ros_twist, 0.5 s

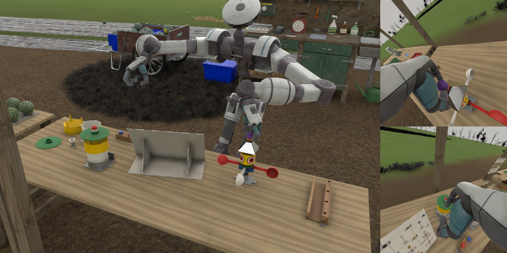R 830 -216 453, 21 30 -93, 82 -57 0, 20, tips 24 30 133, 25 87 135, 8 54 93. L 662 418 269, -1 -1 -100, -47 -89 1, 18, tips 24 -31 133, 25 -86 136, 9 -54 93. Base. Camera 2068 1057 1085, -72 -53 -45, -60 80 1

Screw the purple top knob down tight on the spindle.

right_twist: {linear: {x: 0.000, y: 0.000, z: 0.000}, angular: {x: 0.00, y: 0.00, z: 0.00}}
right_gripper: {position: 0.021}
right_thumb: {thumb_x: 0.000, thumb_y: 0.000, thumb_z: 0.000}
right_index: {index_x: 0.000, index_y: 0.000, index_z: 0.000}
right_middle: {middle_x: 0.000, middle_y: 0.000, middle_z: 0.000}
left_twist: {linear: {x: 0.001, y: 0.002, z: -0.002}, angular: {x: -0.02, y: 0.01, z: -0.02}}
left_gripper: {position: 0.013}
left_thumb: {thumb_x: -0.001, thumb_y: -0.011, thumb_z: 0.000}
left_index: {index_x: 0.002, index_y: 0.010, index_z: 0.001}
left_middle: {middle_x: 0.000, middle_y: 0.000, middle_z: 0.000}
cmd_vel: {linear: {x: 0.000, y: 0.000}, angular: {z: 0.000}}
